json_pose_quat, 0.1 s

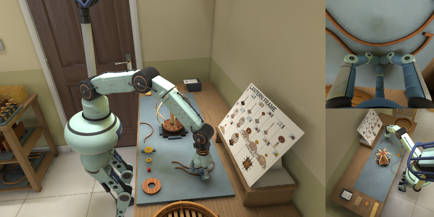R 516 -372 17, 1 0 -100, 94 -35 1, 2, tips 0 -7 132, 6 3 132, -12 7 132. Base. Camera 310 -1094 851, 4 85 -52, 100 -7 -5
{"arm": {"position": [0.516, -0.372, 0.017], "rotation": [0.002, 0.821, 0.571, 0.004], "gripper": 0.002, "thumb": [0.000, -0.007, 0.132], "index": [0.006, 0.003, 0.132], "middle": [-0.012, 0.007, 0.132]}, "base": [0.000, 0.000, 0.000]}

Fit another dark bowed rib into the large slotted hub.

{"arm": {"position": [0.515, -0.373, 0.035], "rotation": [0.002, 0.822, 0.569, 0.004], "gripper": 0.000, "thumb": [0.000, -0.002, 0.128], "index": [-0.002, -0.001, 0.126], "middle": [-0.003, 0.002, 0.127]}}
